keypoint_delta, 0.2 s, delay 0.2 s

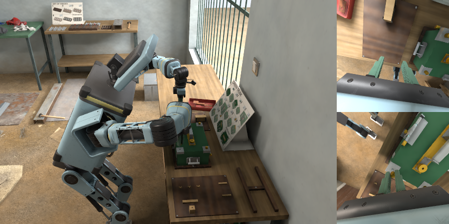R 62 936 1217, 0 100 0, 66 0 75, 13. L 76 918 1596, 0 100 0, 8 0 -100, 48. Base. Camera 1089, 0 52 85, 100 0 0

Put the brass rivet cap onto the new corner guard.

R500506499508499509492499491 L500500501500499501500499501 B500500500
